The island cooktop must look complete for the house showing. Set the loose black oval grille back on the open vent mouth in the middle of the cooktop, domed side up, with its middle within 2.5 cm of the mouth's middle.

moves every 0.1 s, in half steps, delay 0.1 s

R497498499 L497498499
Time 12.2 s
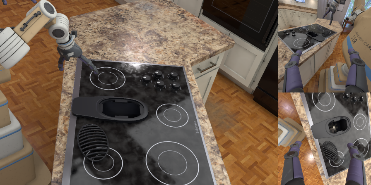C542 R473707501526594523595479478126t500426646i500574647e432642435 L390696604559535428428482432126t500575646i500426647e295691663

R497492499 L497492499
R497480499e503484501 L497482499e506494500
R497466499e504468500 L497466499e508482499
R497454499e503456501 L497454499e509470501
R499444498e497452503 L497444499e512464502
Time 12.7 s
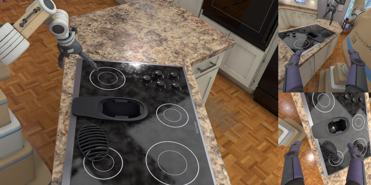C542 R473702501526594523595479478126t500426646i500574647e432639435 L390692604560535428428482432126t500575646i500426647e296689663

R499446498e499454503 L497446499e511464500
R497454499e503458501 L497454499e506466500
R497460499e504460500 L499460498e506466500
R497456499e503458501 L499456498e506464500
R497456499e503458501 L497456499e504464500
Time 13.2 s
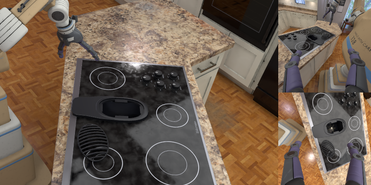C542 R473689501526594523595479478126t500426646i500574647e432625435 L390678604559535428428482433126t500575646i500426647e298678663

R497458499e503458501 L497458497e504466500
R497460499e503460501 L497460497e504468500
R497468499e506464500 L497466499e504472499
R497480499e508476499 L497482499e501484497
hold
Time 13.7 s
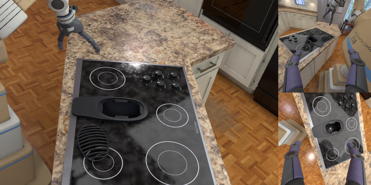C542 R473680501526594523595479478126t500426646i500574647e433616435 L390670604559535428428482433126t500575646i500426647e299670663

L497498499
hold
hold
hold
R497498499
R498500501503502501500
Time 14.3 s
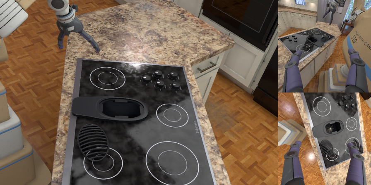C542 R473680501526594523595479478126t500426646i500574647e433616435 L390670604559535428428482433126t500575646i500426647e298670663

R498502507506506504500
R497504514509512505500
R497506519512516508500e520512503
R495510526515520511500e529520502
R495512530517524515500e534526504
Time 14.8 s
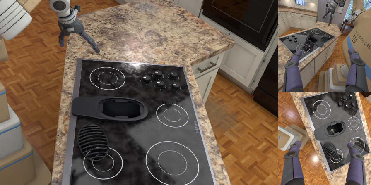C542 R473682506523593528593487466126t500426646i500574647e437619435 L390670604559535428428482432126t500575646i500426647e298670663

R494514535520530518500e534530504
R494516539524534523500e536536503
R492516544526538528500e539542502
R491516547528544532500e542548503
R487518548530550538500e540556504
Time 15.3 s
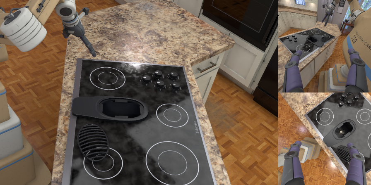C542 R472687517514590541576517438126t500426646i500574647e447628436 L390670604559535428429482432126t500575646i500426647e298670663

R488518550531554541500e537564501
R488516550532558548500e533568502
R489514547530562555500e531574503
R489512547531566561500
R490512545532570569500
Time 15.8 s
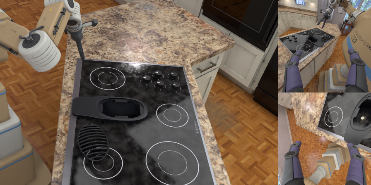C542 R469691530503581559525556421126t500426646i500574647e454642436 L390670604559535428429482432126t500575646i500426647e298670663

R494512539531572574500
R499510535530576581500e500600500
R503510529530578587500e487590494
R508512520529580596500e479588495
R513514512529580600500e467592494
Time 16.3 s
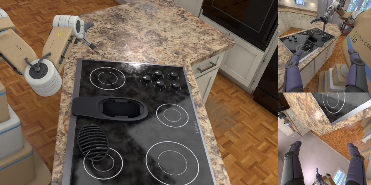C542 R470695541499559581424552461126t500426646i500574647e454671435 L390670604559535428429482432126t500575646i500426647e298670663

R519514503528580603500e459588495
R525520492529580607500e448586495
R529526482530580609500e439580494
R533534470531580610500e431574493
R535538458533580612500e424566493
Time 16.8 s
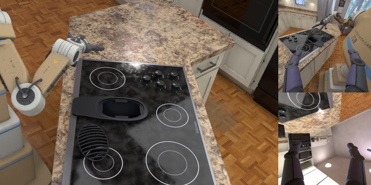C542 R478701538515541590413462531126t500426646i500574647e439693434 L390670603559535428428482433126t500575646i500426647e298670663

R533544448534578609500e419558496
R531550438536578606500e412550496
R527556427539580603500e407542498
R522560418538578597500e407532498
R513564409539580594500e406524501
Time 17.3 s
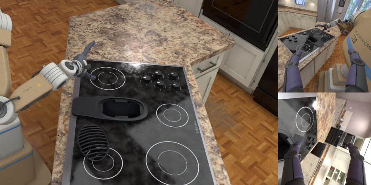C542 R487715521542537583512407536126t500426646i500574647e416706433 L390670603559535428428482433126t500575646i500426647e298670663

R507564403541580587500e406516503
R498564397540580581500
R489562397540576574500
R481556398539574566500
R476552400535572557500
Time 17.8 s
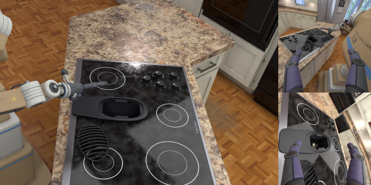C542 R487731496561547563573436478126t500426646i500574647e396708433 L390670604559535428428482433126t500575646i500426647e299670663

R471548404532570550500
R468542409530564542500
R464536413527560537500e440482511
R462530420525554531500e445480509
R464526430521548526500e454482509
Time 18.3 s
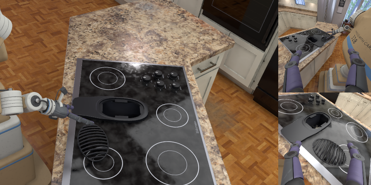C542 R478744470570561537558483420126t500426646i500574647e375704437 L390670604559535428428482433126t500575646i500426647e299670663

R468520442516542519500e463486510
R473514453512534515500e470490510
R476510462509526512500
R483506472507520508500
R490504485504512505500
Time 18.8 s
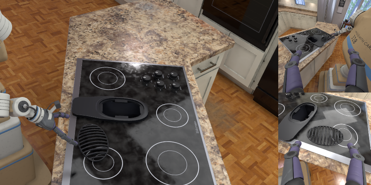C542 R472748458571566524533499406126t500426646i500574647e368701440 L390670604559535428428482433126t500575646i500426647e299670663

hold
hold
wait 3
R497496499
hold
hold
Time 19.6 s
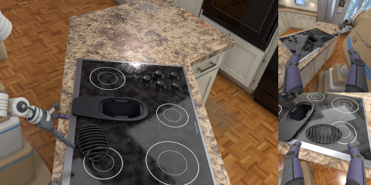C542 R471748457571567523531500405126t500426646i500574647e367701440 L390670604559535428428482433126t500575646i500426647e299670663

hold
R515522505t500512500i500488500e517534521
R530546512500502500500e532558537
R537558518t500511499i500489499e537558539
R534554516t500507499i500490499e531542531
R521534509t500506500i500496500
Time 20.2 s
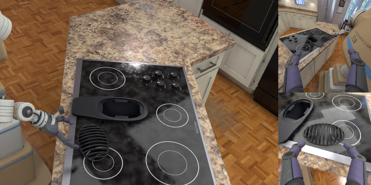C542 R477757460571567523531500405105t500439646i500561647e374712447 L390670604559535428429482432126t500575646i500426647e299670663

Rt500506500i500495500
Rt500497501i500494501
Rt500505502i500481501
Rt500502500i500499500
Rt500508500i500492500
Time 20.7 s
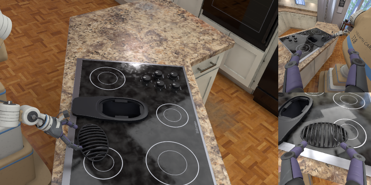C542 R479761461571567523531500405085t500444647i500546648e375713448 L390670604559535428429482432126t500575646i500426647e299670663

R500510500t500500499i500508499
R499530498i500506499
R504536500500506500500
R516528509500516500500
R529518519501524502500
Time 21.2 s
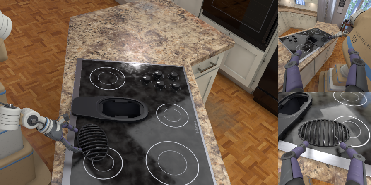C542 R480766461571567522529500404090t500446646i500552647e375715450 L390670604559535428428482432126t500575646i500426647e299670663

R542506524499530503500
R553500526499528503500
R565500522499522503500
R575500516500516504500t500501500
R580498511500510504500
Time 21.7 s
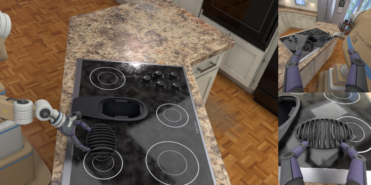C542 R492768466573568506508500400092t500445646i500554646e383724464 L390670604560535428429482432126t500575646i500426647e299670663

R577498510500506504500
R573498512500506504500
R557496508500506504500
hold
R504496499
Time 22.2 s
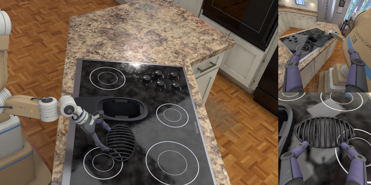C542 R511768469570572501501500400092t500446646i500554646e403728467 L390670604560535428429482432126t500575646i500426647e298670663

hold
hold
hold
R499472496500506500500t500506500i500493500
R496450491500512500500t500512500i500487500
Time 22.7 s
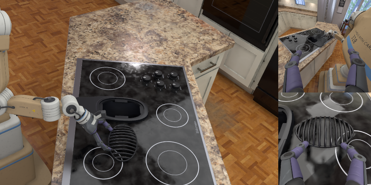C542 R512768469570572500500500400091t500446646i500554646e404728468 L390670604559535428429482432126t500575646i500426647e298670663

R504456483499522498500i500487500
R515482479500532500500t500507500i500488500
R520494475500538500500t500504500i500488500e530492473
R522498474500540500500t500504500i500488500
R521500472498540501500t500507500i500494500
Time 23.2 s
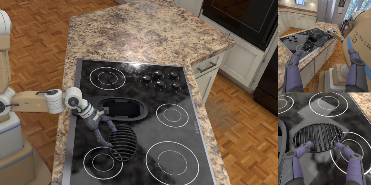C542 R515761464568572483475500403060t500459646i500536646e409727465 L390670604559535428428482432126t500575646i500426647e299670663

R523498472500540500500t500511500i500495500
R521498472500540500500t500503500i500496500
R524498473500540500500t500509498i500483496
R523498472498540501500t500503499i500497499
R523498472500540500500t500512498i500489497
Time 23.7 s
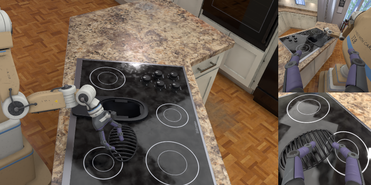C542 R521762457557572461443500418036t500470645i500522645e428721460 L390670604560535428429482432126t500575646i500426647e298670663

R523496472500540500500t500501501i500507502
R524496473500540500500t500499501
R524496473500540500500
R524496473500540500500e566470541
R524498473500538500500e563466546
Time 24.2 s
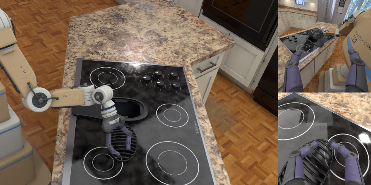C542 R527762450541572444420500441038t500472646i500527646e442716465 L390670604560535428429482432126t500575646i500426647e298670663

R522498474500536500500
R511498485500522500500
R502496495500508500500
hold
hold
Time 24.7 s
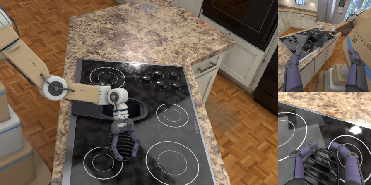C542 R531762445527572436408500462039t500472646i500528646e453710474 L391670604559535428429482432126t500575646i500426647e298670663

R496498500
hold
R496506501
R496520501
R496528501
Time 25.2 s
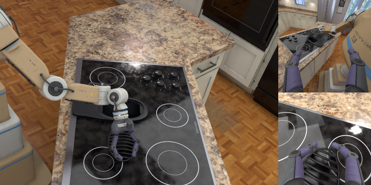C542 R531763445527572436408500462039t500472646i500528646e453710474 L390670604559535428429482432126t500575646i500426647e298670663

R498528501
R497522508
R497508519
R498498527
R498496529
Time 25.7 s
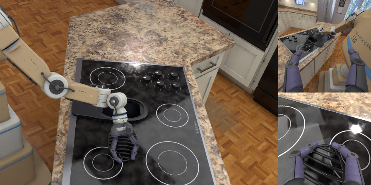C542 R531769447527572436408500462039t500472646i500528646e453710479 L390670603559535428428482432126t500575646i500426647e298670663

R501496525
R504496520
R505500519
R508500520t500501500
R509502522t500504499i500491498
